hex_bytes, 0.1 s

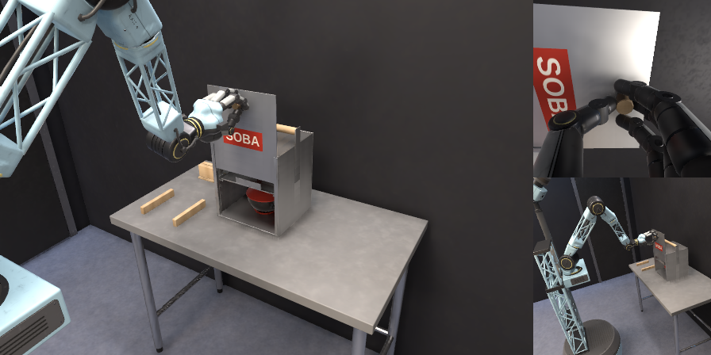R -100 383 1182, 54 -3 84, -1 -100 -3, 20, tips 0 -20 175, 30 -3 174, 0 24 178, -30 1 174. Base. Camera 1561, -1 46 89, 100 2 0

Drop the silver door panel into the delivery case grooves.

8016D97F3800800800F66800800800800800800800800800800800800800800800
